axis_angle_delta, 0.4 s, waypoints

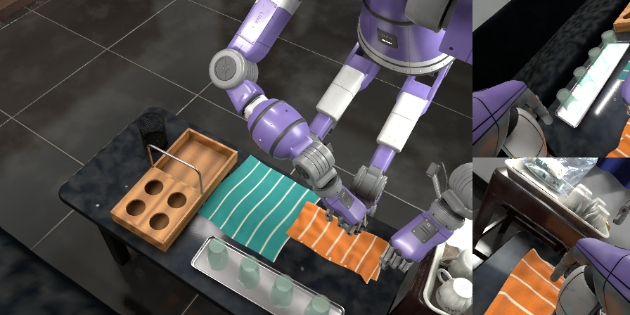R 361 125 520, 1 0 -100, -10 99 0, 35, tips 15 13 124, 15 81 125, 7 43 74, -10 40 66. L 427 267 624, 0 0 -100, -94 33 0, 35, tips 15 -12 124, 15 -81 125, 7 -43 74, -10 -40 66. Base. Camera 958 252 1485, -49 -38 -79, -61 79 0

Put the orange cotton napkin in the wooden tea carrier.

right position: -0.1 0.1 -6.6; rotation: -0.09 0.17 -0.98 1.3; gripper: 3.4; index: 0.0 0.0 0.0; middle: 0.0 0.0 -0.1; ring: 0.0 -0.1 0.0
left position: 0.0 0.0 0.0; gripper: 3.5; thumb: 0.0 0.0 0.0; index: 0.0 0.0 0.0; middle: 0.0 0.0 0.0; ring: 0.0 0.0 0.0
base: 0.0 0.0 0.0
